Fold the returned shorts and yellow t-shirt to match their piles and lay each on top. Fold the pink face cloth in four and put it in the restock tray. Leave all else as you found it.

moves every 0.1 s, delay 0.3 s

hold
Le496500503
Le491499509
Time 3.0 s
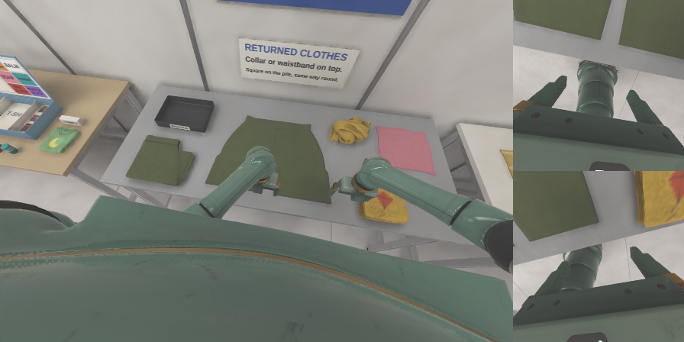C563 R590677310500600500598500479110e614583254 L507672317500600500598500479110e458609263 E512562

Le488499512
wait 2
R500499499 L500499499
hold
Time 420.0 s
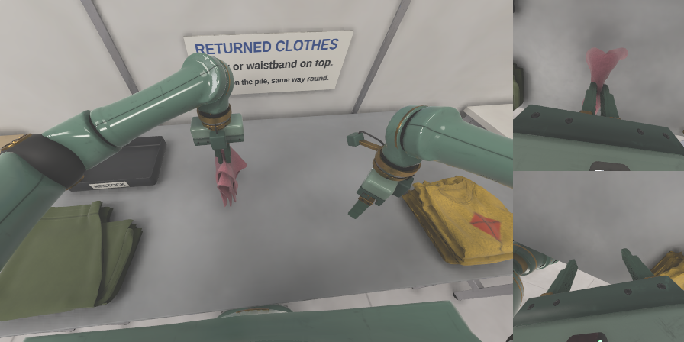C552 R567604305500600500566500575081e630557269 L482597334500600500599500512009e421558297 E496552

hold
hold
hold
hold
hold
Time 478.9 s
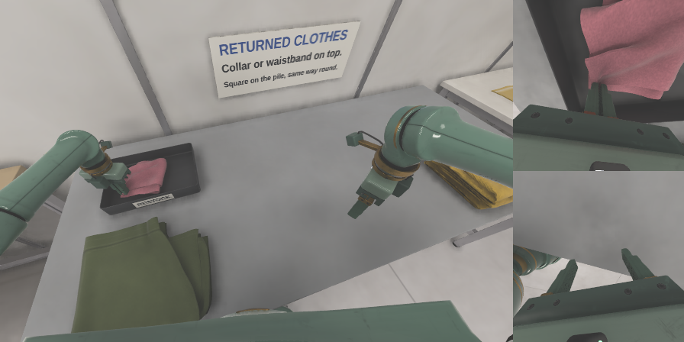C552 R567604305500600500566500575081e630557269 L392640336500600500600500496003e389578264 E496552

L502499491500495499500
L502499492500496499500
L501499495
L501499498500499500500
hold
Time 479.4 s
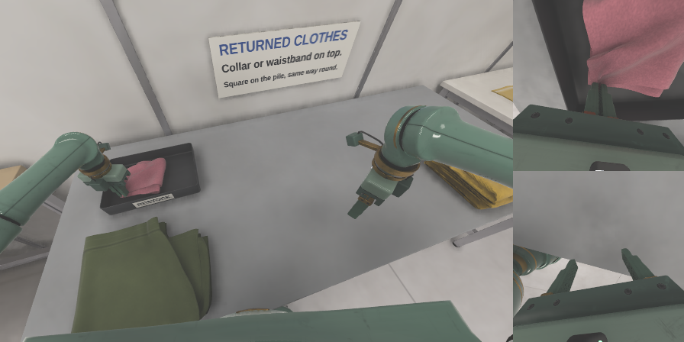C552 R567604305500600500566500575081e630557269 L392640333500600500600500502003e387578261 E496552

hold
L499500500500500500526
hold
L500499500
hold
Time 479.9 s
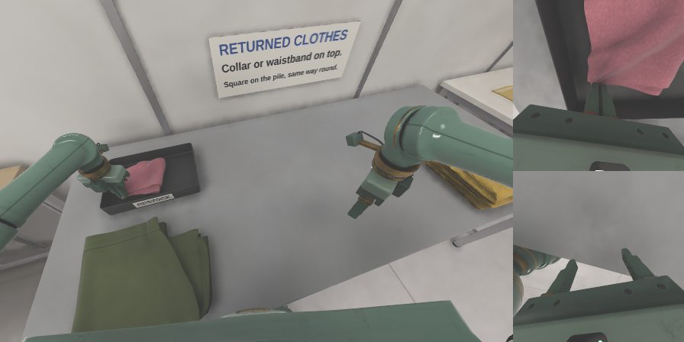C552 R567604305500600500566500575081e630557269 L393639333500600500600500503003e387578260 E496552

hold
L500495500
L499490500
L500483499500499500500
L502480499500497500500
L504477499500497500500
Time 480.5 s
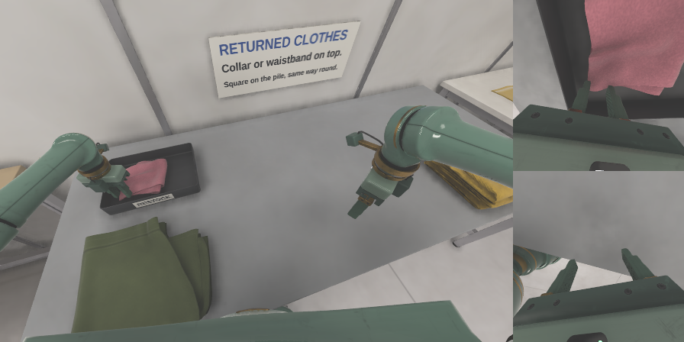C552 R567604305500600500566500575081e630557269 L393638333500600500600500503029e386577261 E496552

L506477499500497500500
L506477499500496500500
L507478498501496500500
L507478498503497501500
L507479496505497501500
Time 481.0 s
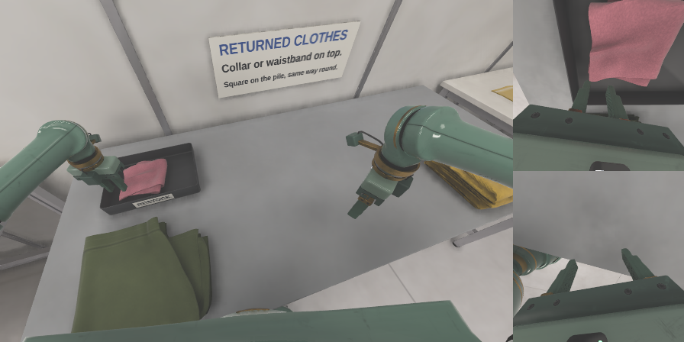C552 R567604305500600500566500575081e630557269 L394627333500600500600500508029e383573260 E496552

L508480494506497501500
L509480492506497501500
L510481491506497501500
L510482491506497501500
L508486492505498501500
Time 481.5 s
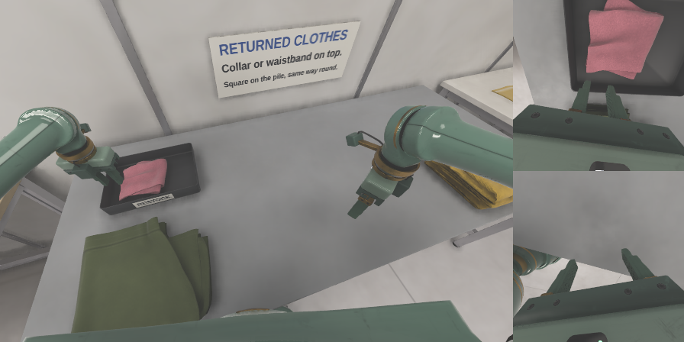C552 R567604305500600500566500575081e630557269 L397617331498600507599501514029e379569257 E496552

L506490493503498500500
L503495496501499500500
hold
L501499500
hold
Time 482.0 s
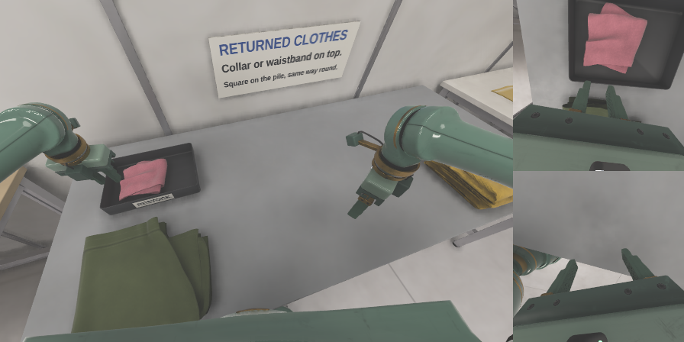C552 R567604305500600500566500575081e630557270 L402609327495599516598502518029e375565252 E496552

R500499499500500500529 L501499499500500500540
R501497499 L505496495500500500540
R502494498 L511491490500500500540
R502491497 L518487485500500500540
R503489496 L522484481500500500540
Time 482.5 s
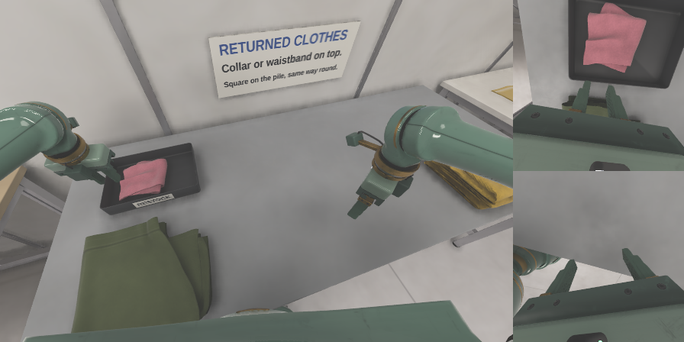C552 R567604305500600500566500575099e630557269 L402609327495599516598502519029e375565252 E496552

R503488495 L524482479
R503487496 L524481479
R503488496 L524481479
R503488496 L525482479
R503488496 L525482479
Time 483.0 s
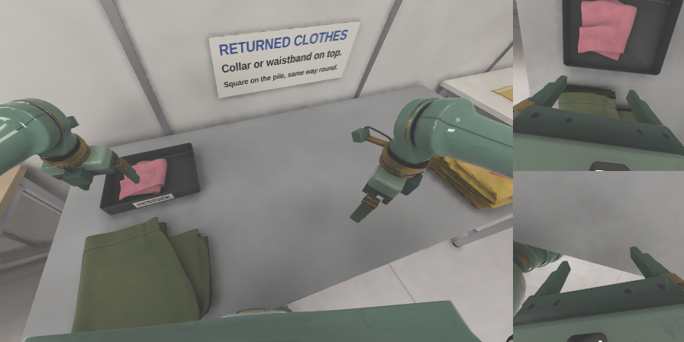C552 R568600303500600500566500575110e631554269 L411602319495598517598502519109e373561251 E496552

R503487496 L525482479
R503487496 L525482479
R503488496 L524482480
R502490497 L520485483
R501493498 L515489487
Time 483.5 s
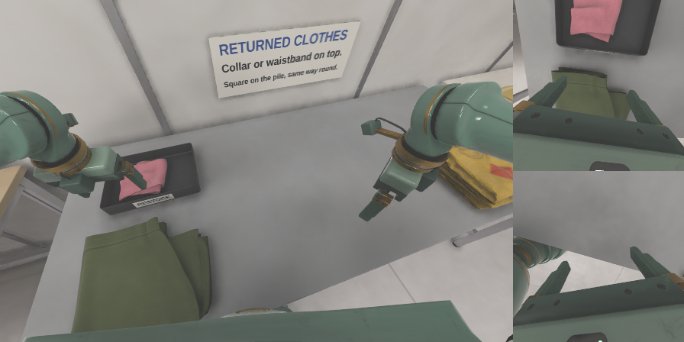C552 R570593301500600500566500575110e632550267 L424593308495598517598502519109e373556253 E496552

R501496498 L508494493
hold
L501499500500500499500
hold
hold
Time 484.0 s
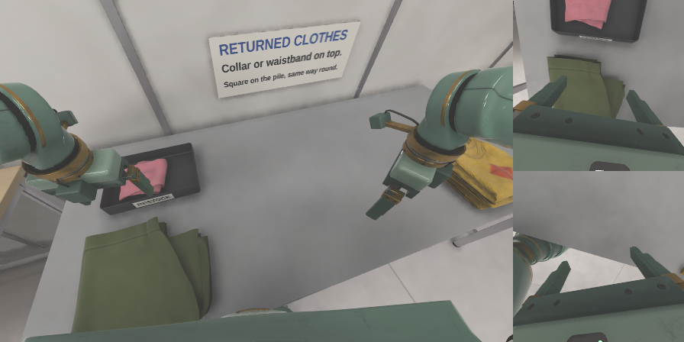C552 R571589300500600500566500575110e633547266 L433586300495598517598502519109e374552259 E496552

hold
hold
hold
L500500499
Le501504500
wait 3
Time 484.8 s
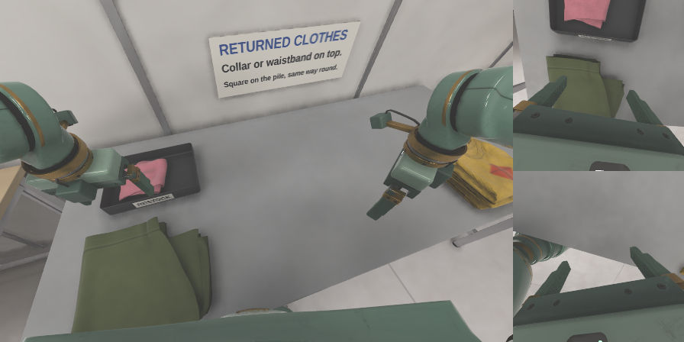C552 R571589300500600500566500575110e633547266 L433586300495598517598501519109e374552258 E496552

hold
hold
hold
hold
hold
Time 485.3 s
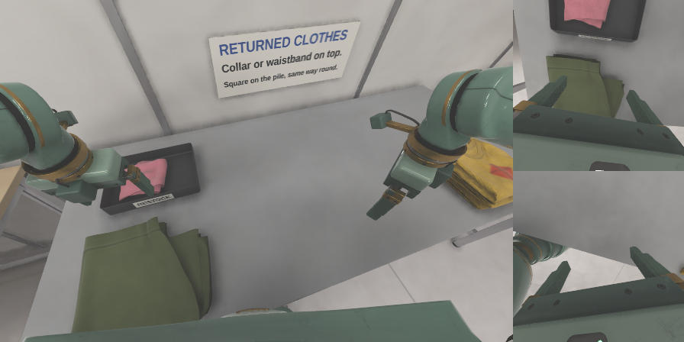C552 R571589300500600500566500575110e633547266 L433586300496598517598501519109e374553258 E496552

hold
hold
hold
hold
hold
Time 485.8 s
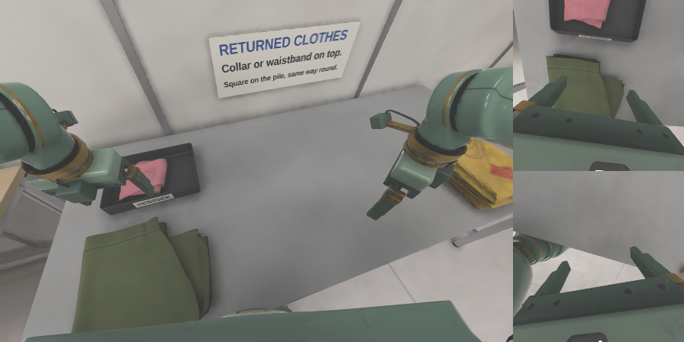C552 R571589300500600500566500575110e633547266 L433586300496598517598501519109e374553258 E496552

done
